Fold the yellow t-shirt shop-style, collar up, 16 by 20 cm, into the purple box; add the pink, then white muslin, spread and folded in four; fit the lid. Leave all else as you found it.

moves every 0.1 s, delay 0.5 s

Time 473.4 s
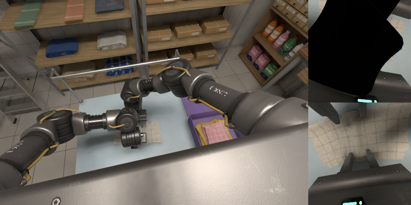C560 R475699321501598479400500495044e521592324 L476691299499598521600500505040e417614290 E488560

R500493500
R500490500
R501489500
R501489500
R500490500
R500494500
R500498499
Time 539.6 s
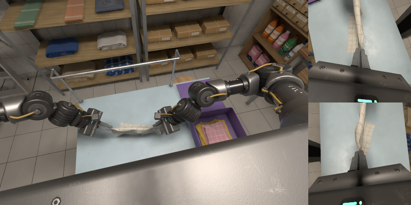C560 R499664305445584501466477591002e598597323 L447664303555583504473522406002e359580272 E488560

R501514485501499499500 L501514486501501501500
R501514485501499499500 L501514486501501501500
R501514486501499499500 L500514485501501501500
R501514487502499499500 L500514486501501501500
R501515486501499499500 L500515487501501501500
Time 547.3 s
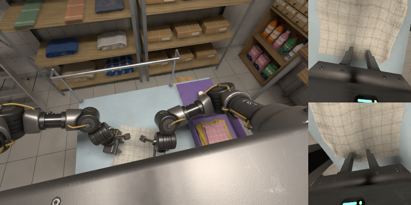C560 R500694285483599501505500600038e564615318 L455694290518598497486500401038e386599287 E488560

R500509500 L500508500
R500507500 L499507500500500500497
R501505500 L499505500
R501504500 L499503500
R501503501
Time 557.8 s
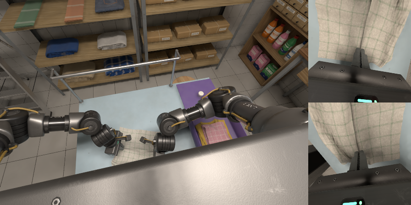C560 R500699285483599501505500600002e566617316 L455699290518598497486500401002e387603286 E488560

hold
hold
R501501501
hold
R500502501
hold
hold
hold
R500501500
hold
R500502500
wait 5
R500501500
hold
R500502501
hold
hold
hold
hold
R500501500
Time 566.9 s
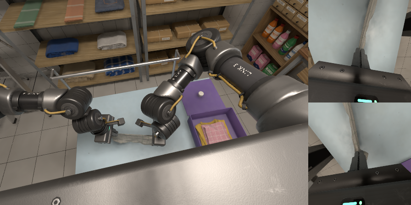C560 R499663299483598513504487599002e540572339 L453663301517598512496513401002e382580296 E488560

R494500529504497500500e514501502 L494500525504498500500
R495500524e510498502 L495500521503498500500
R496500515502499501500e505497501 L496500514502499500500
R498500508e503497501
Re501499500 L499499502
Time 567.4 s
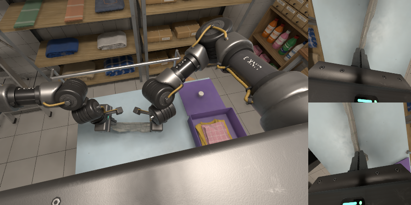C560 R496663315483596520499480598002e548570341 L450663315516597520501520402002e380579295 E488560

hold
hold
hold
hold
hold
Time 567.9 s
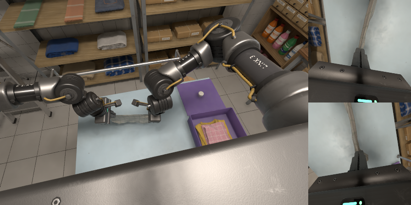C560 R494663324482596523496476597002e551569341 L448663322516596524503524403002e379578294 E488560

hold
hold
hold
hold
hold
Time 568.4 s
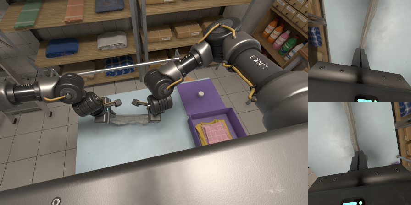C560 R494663324482596523496476597002e551569341 L448663322516596524503524403002e379578294 E488560

hold
hold
hold
hold
hold
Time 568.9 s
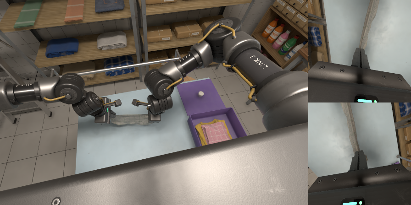C560 R494663324482596523496476597002e551569341 L448663322516596524503524403002e379578294 E488560

hold
hold
hold
hold
R502494467 L502494468500499500500
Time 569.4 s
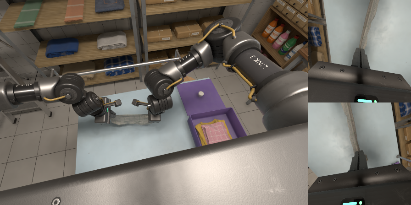C560 R494663324482596523496476597002e551569341 L448663322516596524503524403002e379578294 E488560

R503488440e443489491 L503489441e495499497
R502487447500500499500e444485491 L502488448
R500491483e475485497 L498491482
R499499530e525491508 L498499530
R500504559e546493511 L500503558499500500500
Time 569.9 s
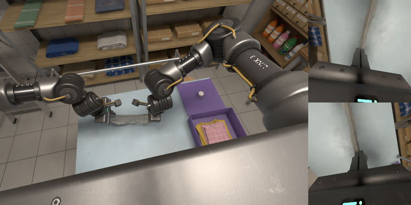C560 R494663323482596523497476597002e549570341 L448663322516596524503524403002e378578294 E488560

R503502522e517499504 L503501521
R503498465e469505492 L503497465
R500495449e459504489 L500495449
R496496476 L496497476
R496503527 L496505527
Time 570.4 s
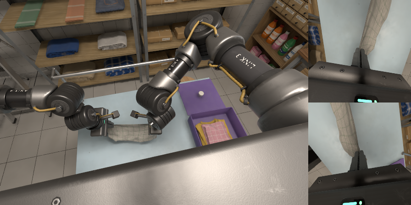C560 R495659316483596524497475597002e545564343 L449659315516596525504525403002e379576296 E488560

R500511564e555506511 L500511564
R504510560e546505508 L503508558
Re521504503 L503503526
R499498501
hold
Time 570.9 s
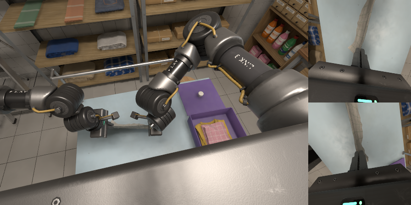C559 R495658310483596524496475597002e540566343 L449659309517595525504525403002e379578297 E488560

L496498495
hold
L503501505500500500500
hold
hold
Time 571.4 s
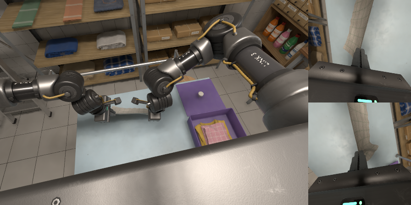C560 R494661324482596523497477597002e550566341 L448661323516596524504523403002e378577294 E488560

R499499497501500500500
R499499498 L498499497
L499500498
L499500499
hold
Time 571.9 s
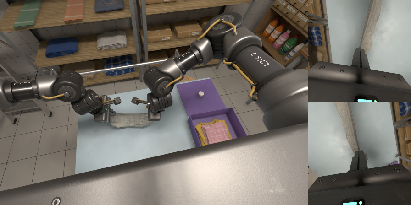C560 R494661324482596523497476597002e550566341 L448661323516596524504524403002e378577294 E488560

hold
hold
hold
hold
L500500500
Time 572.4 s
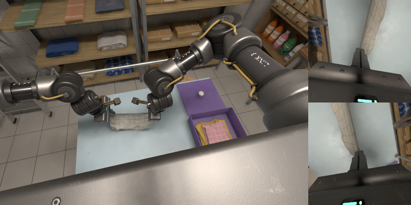C560 R494661325482596523497476597002e550567342 L448661322517596524504524403002e378577294 E488560

hold
hold
hold
hold
hold
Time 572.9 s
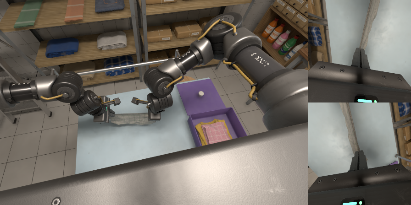C560 R494661325482596523497476597002e551567342 L448661323517595525504524403002e378577294 E488560

hold
hold
hold
hold
hold
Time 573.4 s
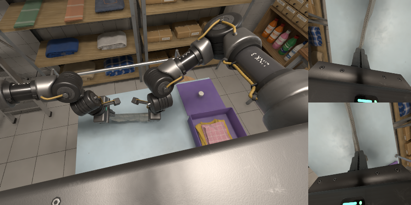C560 R494661325482596523497476597002e551567342 L448661323517595525504524403002e378577294 E488560

hold
hold
hold
hold
hold
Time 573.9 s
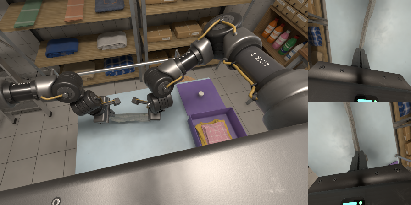C560 R494661325482596523497476597002e550567342 L448661323517595524504524403002e378577294 E488560

hold
hold
hold
hold
hold
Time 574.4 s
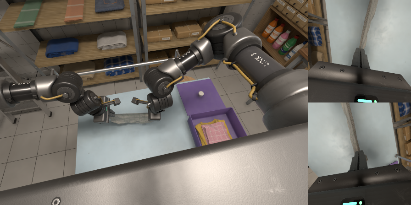C560 R494661325482596523497476597002e550567342 L448661323517595524504524403002e378577294 E488560

hold
hold
hold
hold
hold
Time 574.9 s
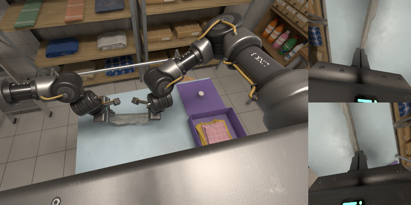C560 R494661325482596523497476597002e550567342 L448661323517595524504524403002e378577294 E488560

hold
R500500505501500500500 L500500505501500500500
R500500510502500500500 L500500512502500501500
R499501518504500500500 L500501519504500501500
R499502523505500500500 L500501524505500501500
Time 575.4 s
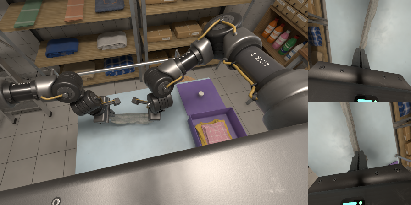C560 R494661325482596523497476597002e550567342 L448661323517595524504524403002e378577294 E488560

R499505525505500500500 L500505526506500500500
R499508522505500501500 L500508524505500500500
R499515514e503509498 L500515515504500500500
R500519505502500500500 L500518505
R500517492500500500500 L500518492500500500500
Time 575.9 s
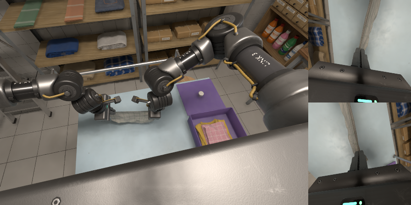C560 R494661330482595527497472596002e552567342 L448661328516595528503528404002e379577295 E488560

R500512481499500500500 L500512482499500500500e498506495
R501507475498500500500 L501507475498500500500
R501503473498500500500 L501503473
R501502472498500500500 L501502473498500500500
R501501475498500500500 L501501474498500500500
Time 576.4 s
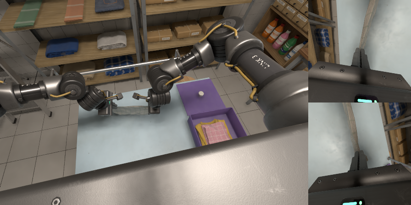C560 R493667337482593532497467594002e553572341 L448667335516593534503533406002e380583293 E488560

R501501479 L501501479498500500500
R501500487 L500501486
R501500493 L500500493
hold
hold
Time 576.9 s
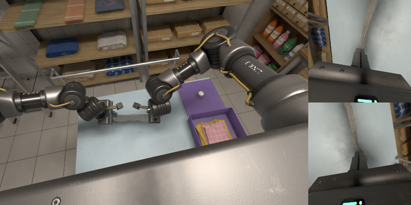C560 R494671325482594529497470595002e549576340 L448670324516594531503531405002e378585291 E488560

hold
hold
hold
L501500502
L502501503
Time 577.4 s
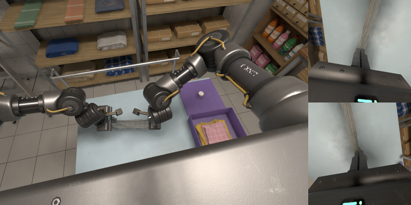C560 R494671320482594528497471596002e547578339 L448671318516594530503529404002e377586290 E488560

L502500503
L501500501
hold
hold
hold
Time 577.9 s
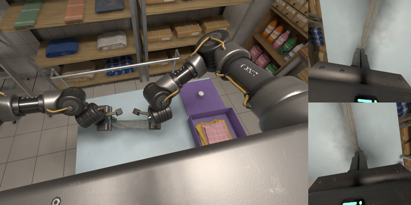C560 R494671320482594528497471596002e547577339 L448671319516594530503529404002e378586290 E488560

hold
hold
hold
hold
hold
